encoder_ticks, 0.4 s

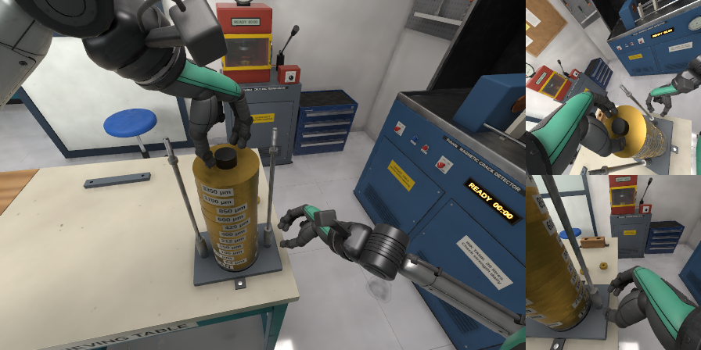R joints -11 53 -15 140 21 -50 81, 395 -125 868, 16 62 -77, 97 -26 -1, 28, tips 15 25 124, 24 68 125, 7 69 125, -10 40 66, -21 39 60. L joints 80 28 -49 120 70 -95 34, 409 -12 1115, -1 -2 -100, -70 71 -1, 46, tips 15 -16 124, 24 -77 126, 6 -77 125, -10 -41 66, -21 -39 60. Torso joints 252. Base. Camera 136 -16 1310, 72 -15 -68, -18 -98 2
1925,2650,1883,3640,2286,1484,2969,28,15,25,124,24,68,125,7,69,125,-10,40,66,-21,39,60,2962,2368,1494,3410,2845,963,2432,46,15,-16,124,24,-77,126,6,-77,125,-10,-41,66,-21,-39,60,252,0,0,2048

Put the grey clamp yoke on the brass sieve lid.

1925,2650,1883,3640,2286,1484,2969,28,15,25,124,24,69,126,7,70,125,-10,40,66,-21,39,59,2949,2375,1487,3420,2834,973,2432,41,15,-20,124,24,-73,126,6,-75,125,-10,-41,65,-21,-39,60,252,0,0,2048
